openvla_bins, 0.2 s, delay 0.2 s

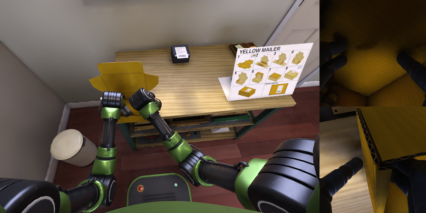R -64 19 837, -24 21 95, -97 -1 -24, 16, tips 0 -22 145, 12 12 147, -12 11 147. L -193 15 853, 21 41 89, -56 -70 45, 65, tips 0 41 145, 12 -41 145, -12 -42 147. Base. Head -5 59. Camera 759, 0 -52 -86

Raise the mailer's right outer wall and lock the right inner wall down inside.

128 128 128 128 128 128 20 128 128 128 128 126 128 128 126 128 128 128 128 128 128 128 136 128 128 128 128 128 128 128 128 128 128 128 128 128 128
